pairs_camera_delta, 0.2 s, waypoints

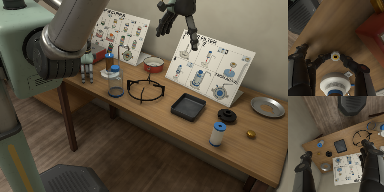R 116 -198 802, -4 80 60, -64 -48 60, 126, tips 0 -75 145, 23 74 147, 0 74 147, -23 74 147. L -331 -133 1409, -3 79 61, -9 -61 79, 19, tips 0 18 144, 23 -78 145, 0 -18 146, -23 -78 145. Base. Camera 1550, 4 -80 -60

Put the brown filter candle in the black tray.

R: position x=+0 y=+0 z=+0 | L: position x=+0 y=+1 z=+1 rotation rx=+0.0 ry=-0.1 rz=+0.0 grip=-1 thumb thumb_x=+0 thumb_y=+1 thumb_z=+0 index index_x=+0 index_y=+0 index_z=+0 middle middle_x=+0 middle_y=+0 middle_z=+1 ring ring_x=+0 ring_y=+0 ring_z=+0 | base forward=+0 left=+0 turn_left=+0.0
